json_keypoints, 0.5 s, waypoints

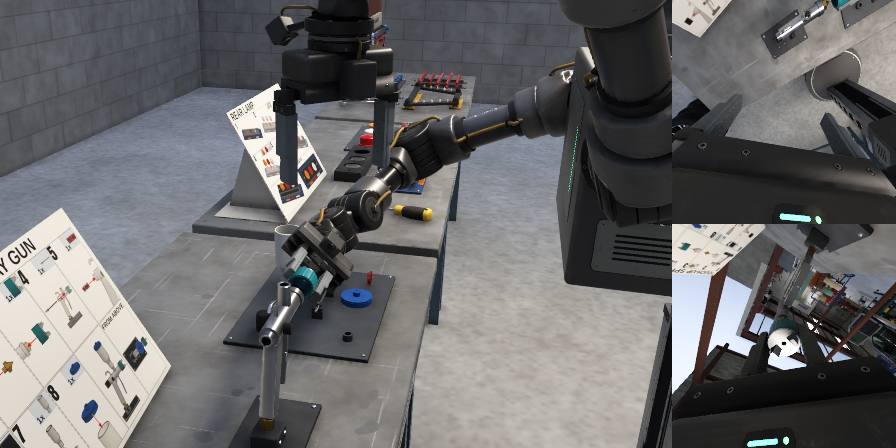R 500 151 156, -3 100 0, -75 -3 -66, 40. L 400 360 408, 0 0 -100, -65 -76 0, 110. Base. Camera 222 1080 624, 22 -91 -36, -97 -25 2
{"right": {"points": [504.1, 31.2, 156.5, 522.5, 151.9, 176.0, 477.5, 150.3, 136.6]}, "left": {"points": [400.2, 360.4, 528.0, 357.6, 311.0, 408.1, 442.3, 409.6, 407.9]}, "base": [0.0, 0.0, 0.000]}

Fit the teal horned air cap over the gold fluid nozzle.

{"right": {"points": [503.4, 59.7, 156.1, 516.1, 180.2, 174.4, 482.3, 179.0, 137.4]}, "left": {"points": [400.1, 360.7, 527.9, 357.6, 311.2, 408.1, 442.3, 409.9, 407.8]}}
